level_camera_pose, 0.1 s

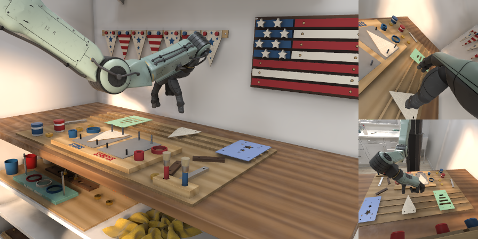R -37 250 1198, 4 99 10, -79 -3 62, 104, tips 20 -5 149, 31 118 150, 8 118 150, -13 48 80. Base. Camera 380, 0 24 97, 100 -2 0
R491563549504599510421497562104t500500500i500500500m500500500r500500500 B500500500

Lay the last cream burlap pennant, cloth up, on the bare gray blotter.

R499561552505599510422498562104i500499500
